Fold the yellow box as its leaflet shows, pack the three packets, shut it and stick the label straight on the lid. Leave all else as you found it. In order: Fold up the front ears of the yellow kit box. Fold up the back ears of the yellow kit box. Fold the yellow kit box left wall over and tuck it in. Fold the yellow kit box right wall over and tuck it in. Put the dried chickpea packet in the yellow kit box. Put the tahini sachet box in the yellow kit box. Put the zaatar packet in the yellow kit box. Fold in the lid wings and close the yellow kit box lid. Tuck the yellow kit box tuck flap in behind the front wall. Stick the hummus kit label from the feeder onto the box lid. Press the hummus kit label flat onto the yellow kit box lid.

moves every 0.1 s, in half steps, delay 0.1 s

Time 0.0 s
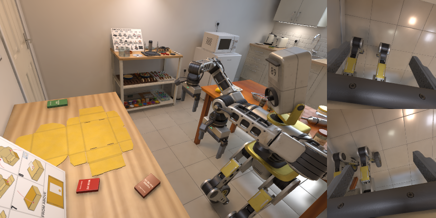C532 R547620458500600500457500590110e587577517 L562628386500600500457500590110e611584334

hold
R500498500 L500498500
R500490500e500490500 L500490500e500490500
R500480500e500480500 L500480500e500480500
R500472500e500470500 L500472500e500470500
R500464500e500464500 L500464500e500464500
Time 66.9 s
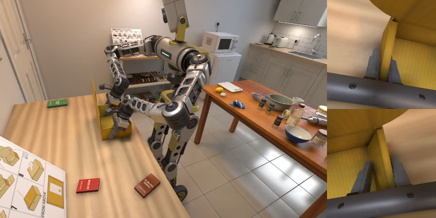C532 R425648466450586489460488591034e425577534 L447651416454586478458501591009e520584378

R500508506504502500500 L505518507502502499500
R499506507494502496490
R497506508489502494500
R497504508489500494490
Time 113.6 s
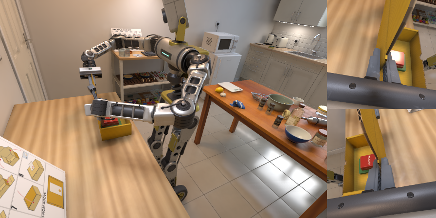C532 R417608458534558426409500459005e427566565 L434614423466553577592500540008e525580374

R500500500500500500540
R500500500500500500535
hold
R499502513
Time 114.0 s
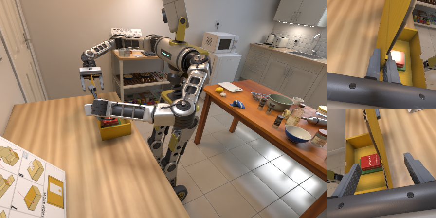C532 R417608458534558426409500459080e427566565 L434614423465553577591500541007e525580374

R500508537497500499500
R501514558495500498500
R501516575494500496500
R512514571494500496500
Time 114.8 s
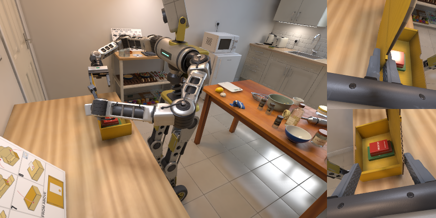C532 R423611477535553423409500459080e436567582 L434614423466553578592500540007e525580374

R552500478
R548500469
R543500467
R529506475497498508470 L501500502497496508500
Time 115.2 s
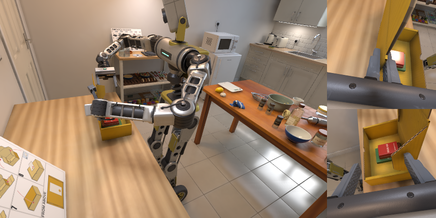C532 R433612474535553423409500459080e437567583 L434614423466553578592500540007e525580374

R512516488490500522500 L512502508491496521500
R504522498486500530460 L522504512486498530500
R503522501485498532486 L524506511485498532500e551500487
R500520500485500532480 L522508512485500532500
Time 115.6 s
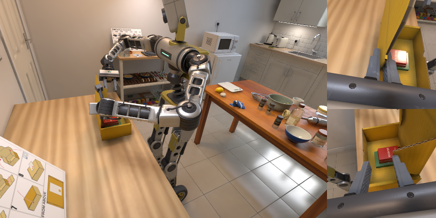C532 R437615470527553420410486460039e437568583 L437615424458553574590515541007e531580372

R498518501485500532500 L522510512485502532500
R498518501483500533487 L522512512485502532500
R498516501483500533500 L524516511486502534500
R503516501485500532495 L522516512485500532500
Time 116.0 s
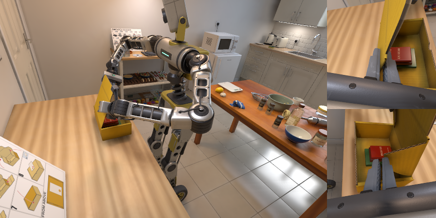C532 R437619471515548414417459463002e440570586 L442616426445549568583541538008e541581371

R505518502485500532500 L522518512485500532500
R509520505487500531500 L520520511486502530500
R509520505488500529500 L517520510487502527500
R508522503487500527500e522536510 L515520509487502527500
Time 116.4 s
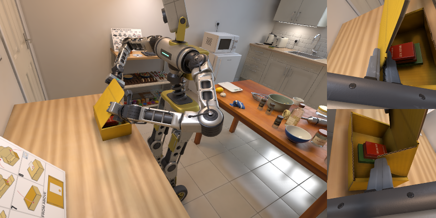C532 R438623472504541409430436468000e442573588 L446619428433540563569564532008e550585372

R508526503487500527500e532552515 L515522509487502527500
R508526510487502527500e521532509 L515522509487502527500
R506508524492500516500e507488512 L509516505492500516500
R503486542497500503540
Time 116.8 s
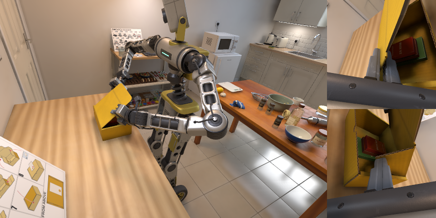C532 R440629473495533406445420475000e447580590 L449623430426531560554580525008e557590375

R499462548508504492540
R496448543516508487540 L499504498500500500500
R497456525517508489535
R497472508513506490500
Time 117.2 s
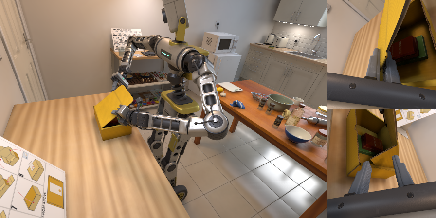C532 R440621483494537407442423473040e451569598 L450624430425531559552582524007e557591375

R496478500510506492500e515508509 Le501500502
R496478500510506494500e512506508
R494478502510506494500
R492476501508506494500
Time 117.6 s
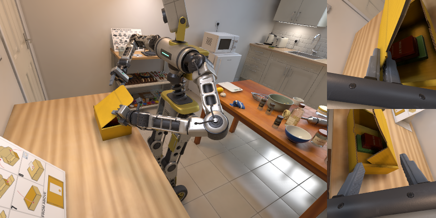C532 R439616484493546411436430469066e454567600 L450624430425531559552582524007e557591375

R493476499510506494500
R495460493519510488500
R496440484530516479500
R507448465535518481500
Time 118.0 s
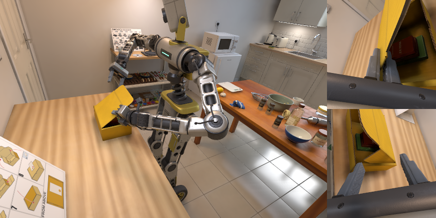C532 R438609484491555417430437466066e454566600 L450624430425531559552582523007e557591375

R524472442536516487500
R531486429534514492500
R533492423534512494500e411532325
R535492423535512496500
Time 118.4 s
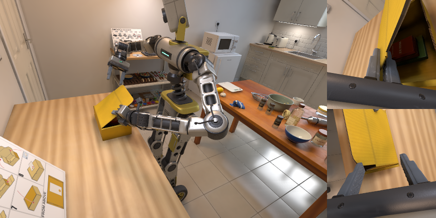C532 R442601472489575435419455462066e436580576 L450624430425531559552582523007e557591375

R535492424533512495500
R536492426532510493500
R537492428533510495500
R533492439526508495500e505460383
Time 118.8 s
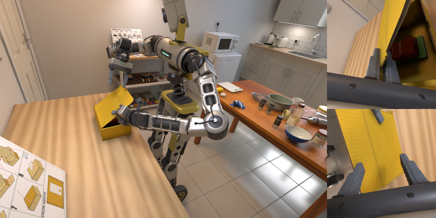C532 R450599455488590457414469459066e425577538 L450624430425531559552582524007e557591375

R524494453518506497500e508454421
R513496473510504498500e505466459
R505498491504502498500
R502500499
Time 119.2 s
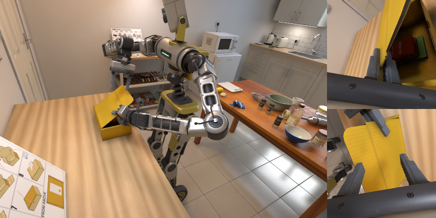C532 R455597445488595473411478460066e426568518 L450624430425531559552582524007e557591375

hold
R499502498
R497516499500496500500
R494536500500492500500
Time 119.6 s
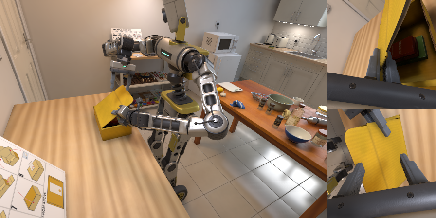C532 R455597445489595473411478460066e426568518 L450624430425531559552582524007e557591375

R497548503500492500500
R502550506500494500500
R507550506
R506554504500498500500
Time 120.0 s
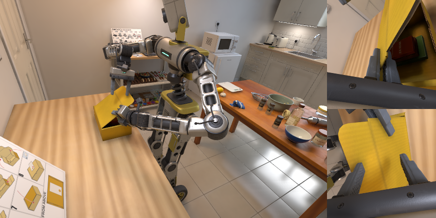C532 R455608446490595472413478455066e426575522 L450624430425531559552582523007e558591375

R503558503
R498558501 L501494502
R485552495501500502503
R473546487501500502494
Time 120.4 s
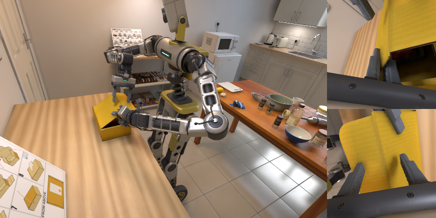C532 R456617446491595472413478455066e427580524 L450625430425531558552582523007e558591375

R467538483
R467530483 L501496502504502500529
R476524490 L507500501503498501500
R487514495 L516510491502492499517
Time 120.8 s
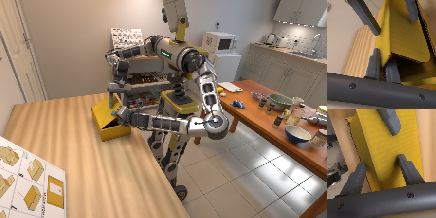C532 R450625443491596472414478454061e428582524 L450624430425531559552582524022e557591375

L521512478502492499500
L525508466
L533500456
L543492452
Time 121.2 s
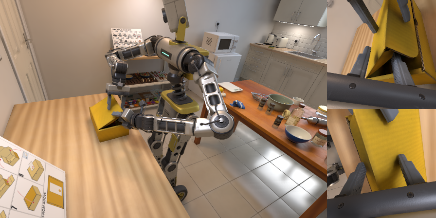C532 R449626442490595472414478455061e428583525 L454626425422531555551582526039e564591376

L545486457
L541486468
L526490480
hold
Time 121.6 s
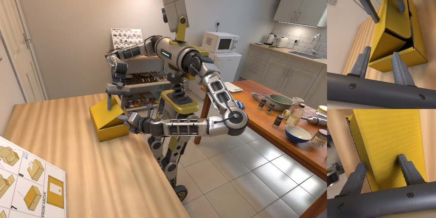C532 R449626442490595472414478455061e428583525 L464623416423530555551582526039e575585377

hold
hold
hold
R487510499496498506500 L506488489e512494502
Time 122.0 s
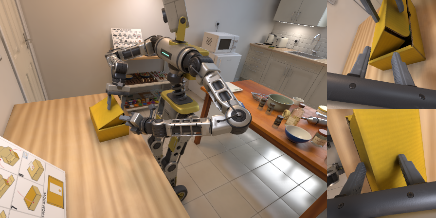C532 R449626442490595472414478455061e428583525 L465622415423530555551582526039e576584377

R478518500493496514500 L512474478e519488503
R479522502491496519500 L516464471e522478501
R486526502489498520500 L517458469e524472501
R488532503489500520500 L514464472e520478502
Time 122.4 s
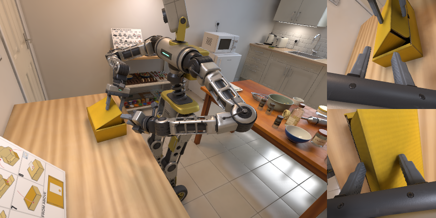C532 R446628442479591463419463454062e428584528 L469615409422530555551582526039e580580377

R491536504491502519497 L509476479e515490505
R496518502494500511500 L504486488e508496503
hold
R498508501
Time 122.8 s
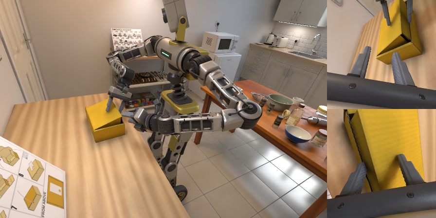C532 R445632443471587459423453456059e429586529 L470611407423530556551582526039e582578378

hold
hold
R500500500500500500500
hold
hold
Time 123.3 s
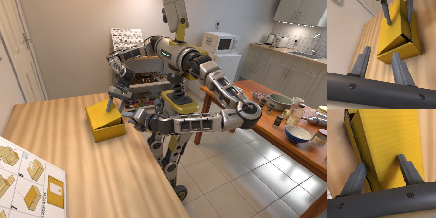C532 R446632443471587459423454456059e429586529 L470611406423530556551582527039e582578378

hold
hold
R497504499
R495508498 Le503506503
R495508498499500503500
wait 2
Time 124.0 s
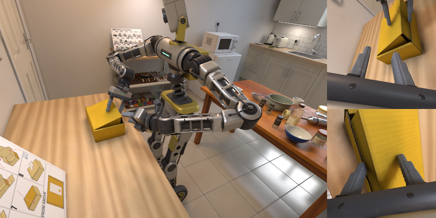C532 R446632443471586459423453456059e429586530 L470611407422530555551582526039e583579378

R491506493505500491504
R486502488510500483500
R486500487513498479500
R488496488513498479509
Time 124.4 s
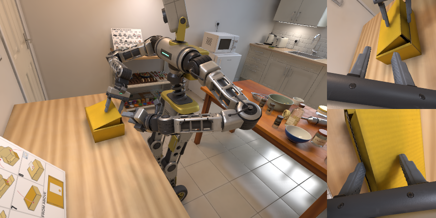C532 R444632442477590463420460454063e428586529 L470611406423530555551582526039e583579378

R494494492514498477500
R503494497513498475516
R512498504513498475500
R516502508512500478508
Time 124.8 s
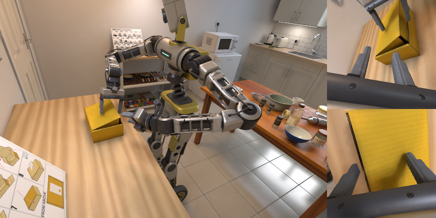C532 R443631440494596472416480450088e428583525 L470611406423530555551582527039e583579378

R515510509509500485500
R514520507506500493500
R512526508
R506526504501500497500
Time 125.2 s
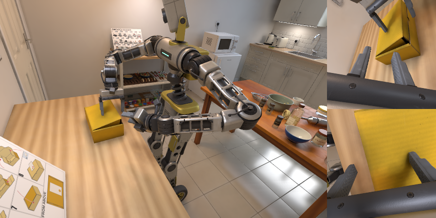C532 R446633442505598479414494449097e429584524 L470611406423530555551582526039e583579378

R503524503
R501522502
hold
hold
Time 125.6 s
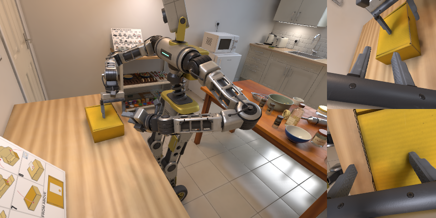C532 R447636442506598479414494449096e430586524 L470611406423530555551582526039e583579378

hold
R501494502
R501476502
R500456500
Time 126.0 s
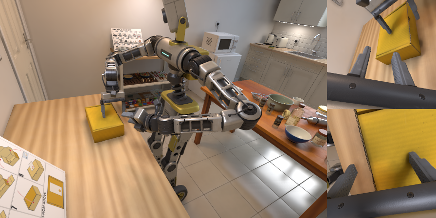C532 R447635442506598479414494449096e429586524 L470611406423530555551582527039e583579378

R502448499
R499456498
R499468498
R500482500
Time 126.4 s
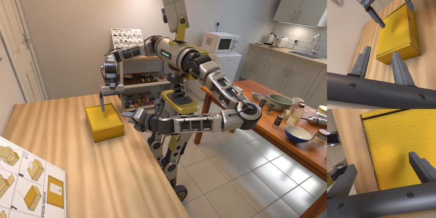C532 R447626442506598479414495449096e428582523 L470611406423530556551582527039e583579378

hold
hold
hold
B499500503
B495500512
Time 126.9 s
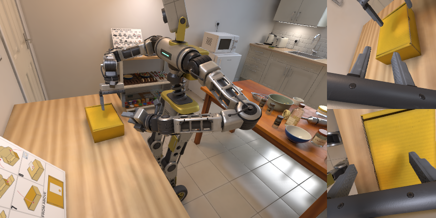C532 R447624442507598479414495449096e428581523 L470611406423530555551582527039e583579378

B490500525
L504500498500498500500 B484499537
R504498498 B480499548
B476499558
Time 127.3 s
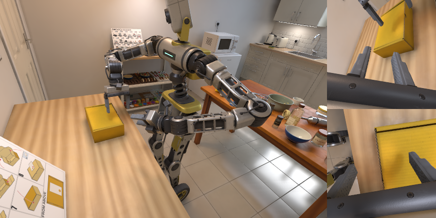C532 R456624437508598480419495441096e430581518 L482612403418531548549582531039e595579384

B473499565
B471498570
L503498501 B470498573
B470498574
